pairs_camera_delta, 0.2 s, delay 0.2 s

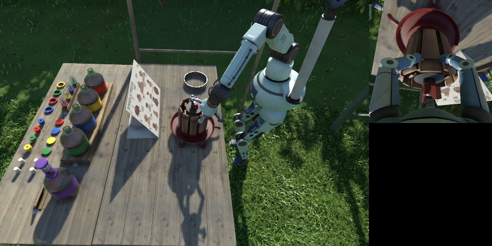R 96 -37 1231, -25 40 88, -96 1 -27, 97, tips 0 -30 145, 23 17 147, -96 56 128. Base. Camera 1165, 3 -61 -79

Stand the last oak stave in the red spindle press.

position x=-1 y=+3 z=+8 rotation rx=-0.1 ry=+0.1 rz=+0.1 grip=-1 thumb thumb_x=+0 thumb_y=-3 thumb_z=+3 index index_x=-3 index_y=-5 index_z=-2 middle middle_x=-3 middle_y=+0 middle_z=-3 | base forward=+0 left=+0 turn_left=+0.0
